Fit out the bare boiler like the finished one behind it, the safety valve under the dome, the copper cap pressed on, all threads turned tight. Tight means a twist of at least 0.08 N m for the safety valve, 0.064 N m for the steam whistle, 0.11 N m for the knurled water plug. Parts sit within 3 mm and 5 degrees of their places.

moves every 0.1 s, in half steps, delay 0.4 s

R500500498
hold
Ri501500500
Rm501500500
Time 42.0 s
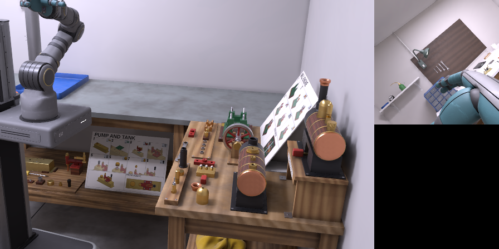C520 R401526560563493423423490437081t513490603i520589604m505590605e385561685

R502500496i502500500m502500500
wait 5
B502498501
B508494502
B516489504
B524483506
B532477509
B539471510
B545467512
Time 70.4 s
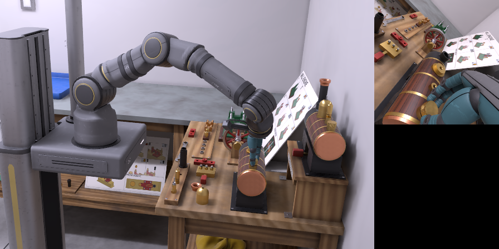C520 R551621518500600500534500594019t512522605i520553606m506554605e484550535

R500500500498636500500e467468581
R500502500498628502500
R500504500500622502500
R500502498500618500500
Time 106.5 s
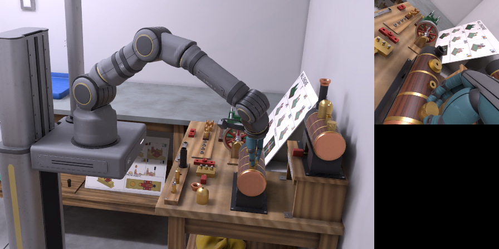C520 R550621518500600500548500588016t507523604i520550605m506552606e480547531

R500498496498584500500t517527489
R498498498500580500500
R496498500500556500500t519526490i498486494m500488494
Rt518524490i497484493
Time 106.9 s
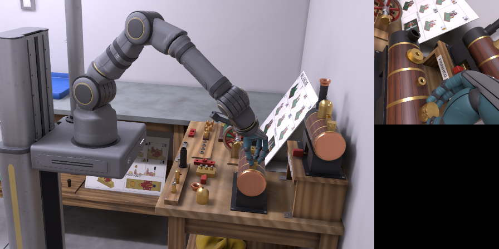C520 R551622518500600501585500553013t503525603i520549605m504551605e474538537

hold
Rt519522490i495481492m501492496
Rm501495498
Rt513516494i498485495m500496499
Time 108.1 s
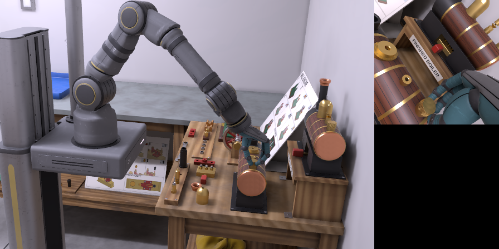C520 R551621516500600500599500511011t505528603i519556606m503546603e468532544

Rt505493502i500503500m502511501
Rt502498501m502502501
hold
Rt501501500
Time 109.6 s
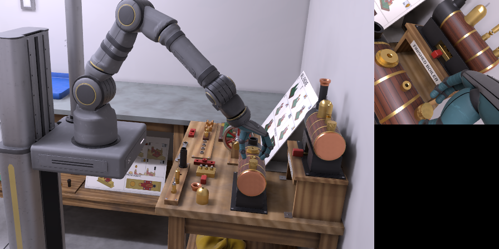C520 R549617518500600500599500514036t513515604i519564606m505564605e465530545

R369560522502456502500
R377576521502460502500
R394580517502466502500
R410578515500470502500
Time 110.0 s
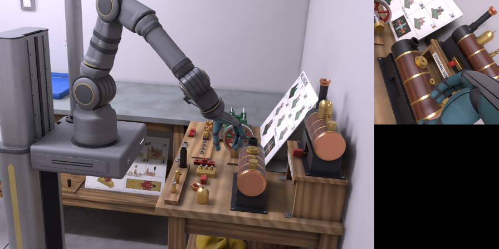C520 R528614521501600500593499536036t513515604i519564606m505564605e452524547

R434562511500478500500
R455546507500484500500
R477524504
R490512503
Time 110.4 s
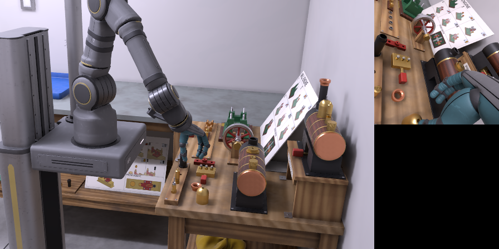C520 R506625525500600500581500558036t513515604i519564606m505564605e448523546

hold
R500500500
hold
hold
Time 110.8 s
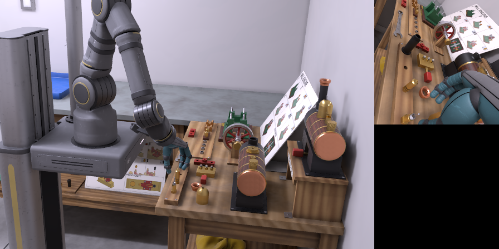C520 R497634527501600500574499567036t513515604i519564606m505564605e451524543

hold
R502522498t500501500i501498500m500498500
R502544498t501507499i500496499m500496499
R502562498t500502500i500498500m500498500
R502560498t500504500i500497500m500498500e551530471
R500552498t501514497i499492499m500493498
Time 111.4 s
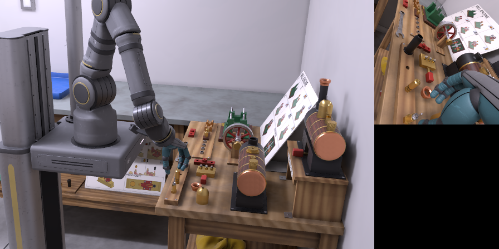C520 R496635527500600500574500567036t513515604i519564606m505564605e451524543

R500540500t500503500i500498500m500498500
R500524500t500497501i500501500m500501501
hold
hold
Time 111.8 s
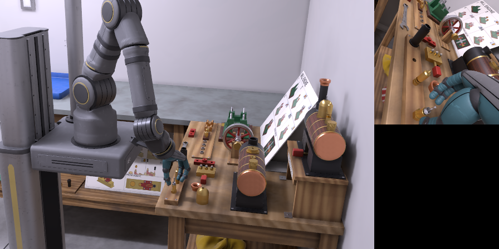C520 R497645527500600500574500567028t513520604i520560605m505561605e458528538

hold
hold
hold
R502498498
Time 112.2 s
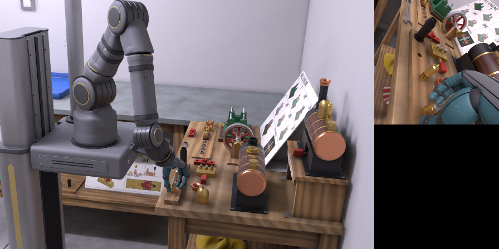C520 R496649527500600500574500567027t513520605i520559605m505560605e463531535

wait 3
R500500498t500504500i500498500m500497500
Rt500506500i500496500m500495500
Rt500506500m500495500
Rt500505500i500496500m500494500
Rt500505500i500496500m500494500
Rt500505500i500496500m500494500
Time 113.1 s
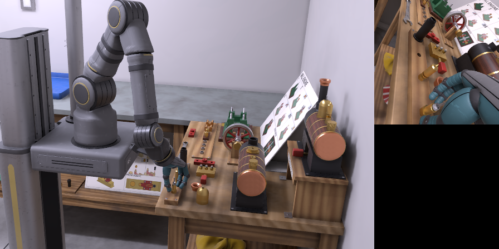C520 R497649527500600500574500567024t513521605i520558605m505558605e462531535

Rt500505500i500496500m500494500
Rt500501499i500496500m500494499
Ri500495500
Ri500495500m500499499
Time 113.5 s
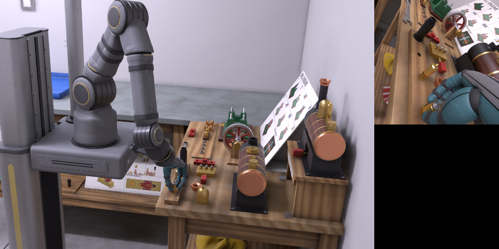C520 R497649527500600500574500567012t513528605i520553605m505551606e462531535

Rt500502500i500500499m500499500
Rt500507498i500499499m500497499
Ri500500499
Rt500505499
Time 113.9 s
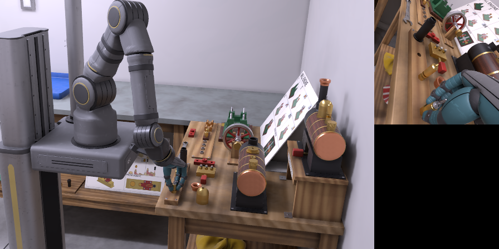C520 R497649527500600500574500567007t513528605i520548606m505547606e462531535

Rt500505499i499498500
hold
hold
Rm499496498
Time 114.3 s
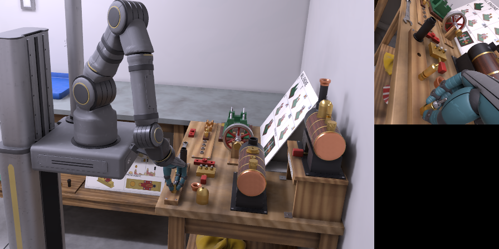C520 R497649527500600500574500567006t513529604i520549605m506547606e462531535

R502496500
R504478500500498500500i500497499
R512456503500496500500t500506498
R541440512500484498500t500505499i500498499
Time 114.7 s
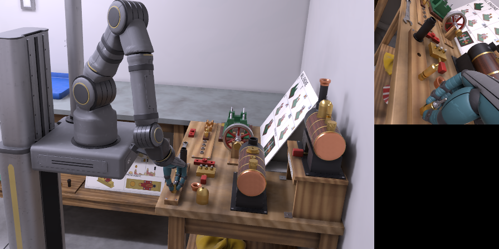C520 R497649527500600500574500567006t513529605i520549606m506547606e462531535

R576434524500472496500
R609428536500458496500
R626422542503452494500
R636418545503448494500
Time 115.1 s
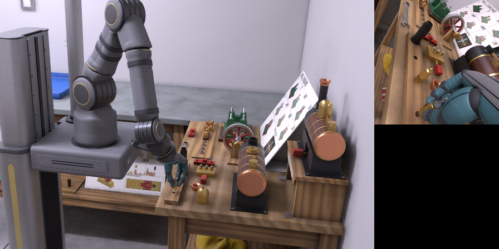C520 R498644527501600500573500568005t513530604i520549606m505546606e460530537

R638418545503448492500t500507498i499496499
R638418545503448492500i499495499m500496499
R634418544505448492500
R626424540505452492500t501507498m500496498
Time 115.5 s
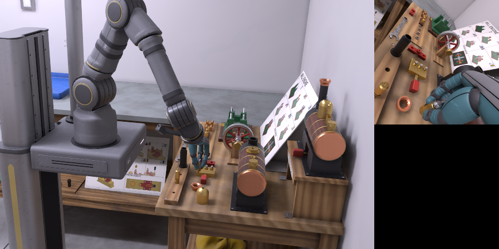C520 R517631533503600501554498584005t513530605i520549605m505546605e460528542

R611436534505458492500
R580470525503472494500
R547502513502484496500
R520516504500494498500
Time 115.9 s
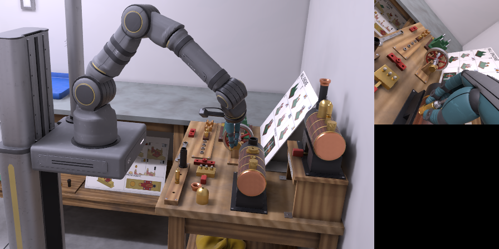C520 R541617541506600504524494597005t513530605i520548606m505546606e471534543

hold
Rt500505499m500499500
hold
R500500498i499496498
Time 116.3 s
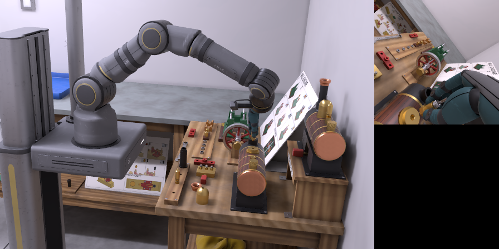C520 R554612546507599507507492599004t513530605i520548606m505545605e482544541

R500502498t501506498
R500510496504500502500
R500518496506500505500
R501520494506500505500
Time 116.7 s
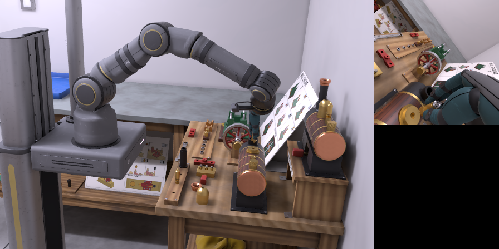C520 R555613546507599507506492600005t513530605i520548606m505545605e482545541

R500518496504500504500
R500512498
R500510500
R500508500
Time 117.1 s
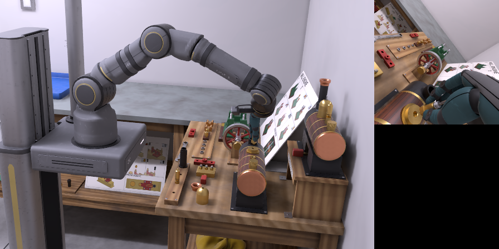C520 R555615545506599509507491599005t513530605i520548605m505545605e483546540

R500508500
hold
hold
R500502500500546500500t501508498i499494498m500498499e472460515
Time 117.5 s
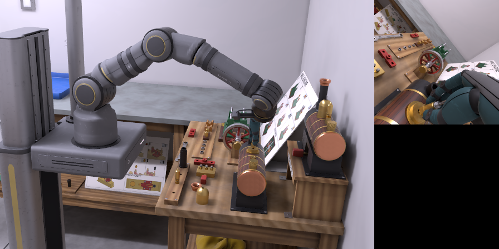C520 R555618545504599510507490599005t513530605i520548605m505545605e485548539

R498502500500590500500t501511496i498493497m500496498
R496502500500626500500m500497499
R496502500500632500500
R498502500500634500500i499493498
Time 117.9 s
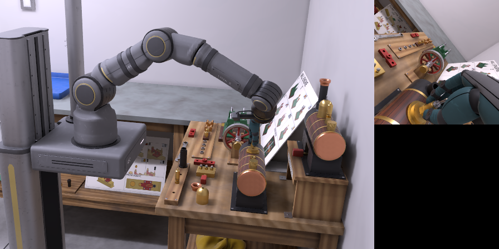C520 R555618545505599510507489599004t513530605i520549605m505545605e485548539

R498502500500628500500
R498502500500606500500
R498502500500578500500
R500502500500558500500
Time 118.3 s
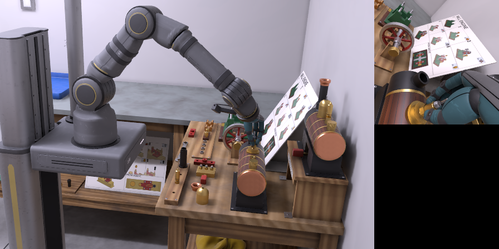C520 R554618545511599505571489569003t512530604i520548605m505543605e473535545

R500504500500550502500
R500504500500548502500
R500506500500548502500
R500506500500548500500
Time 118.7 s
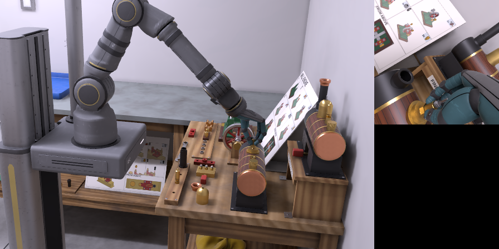C520 R554618545511599498598489515003t512531604i520548605m505544605e463528552

R500506500500548500500t503510497i498492497e508536628
R502504500500548502500e508550632
R502502500498548502500
R502504500498556502500e508584628
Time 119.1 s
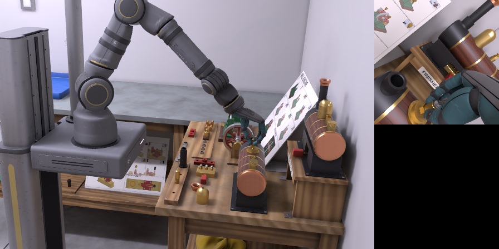C520 R554619545510599495598490484003t512531604i520549605m505544604e462528562

R502502502498578502500e514618634
R502502502500602502500
R504502502498620502500m500499500
R504502502496628502500
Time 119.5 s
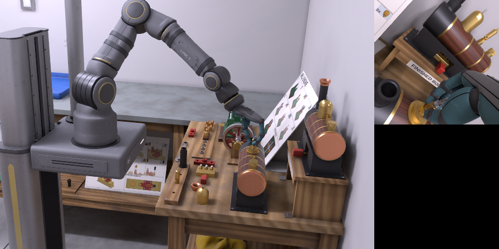C520 R554619545508599493589490456003t513531604i520548605m505544604e463535584

R504502502496632502500
R504502500498634502500
R506502501498630502500
R506502499500624502500
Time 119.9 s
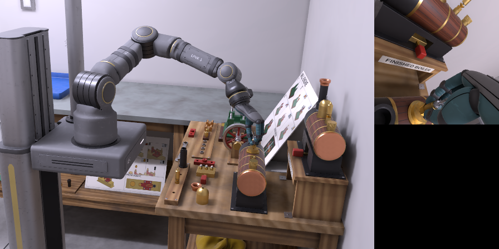C520 R554618546502600490548491413003t512531604i520548605m505544605e467558605

R502500498498590502500t504511497i498492497
R500496498500548502500
R500494498
hold
